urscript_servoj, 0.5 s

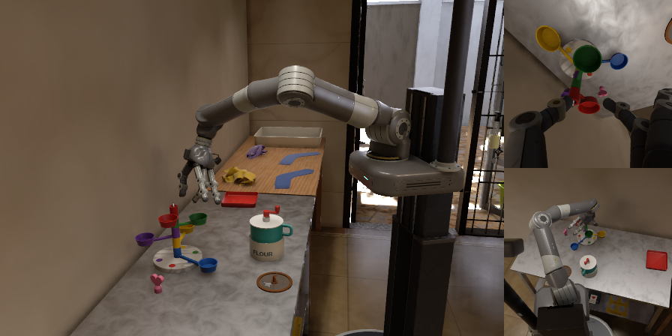R joints -23 64 -65 90 -70 -83 14, 729 -121 265, 32 22 -92, -57 82 0, 54, tips 0 -39 176, 30 121 160, 0 37 178, -30 124 157. Torso joints 913. Base. Camera 708 1321 802, -13 -94 -30, -99 15 -2
servoj([-0.3962, 1.1212, -1.1349, 1.5684, -1.2167, -1.4420, 0.2491])
rq_move(165)
set_thumb([0.000, -0.039, 0.176])
set_index([0.030, 0.121, 0.160])
set_middle([0.000, 0.037, 0.178])
set_ring([-0.030, 0.124, 0.157])
set_torso([0.913])
set_base([0.000, 0.000, 0.0000])

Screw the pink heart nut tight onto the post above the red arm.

servoj([-0.7804, 1.1750, -1.1774, 1.7765, -1.2306, -1.0480, 0.7694])
set_index([0.030, 0.126, 0.156])
set_ring([-0.030, 0.124, 0.156])
set_base([0.000, 0.000, -0.0003])
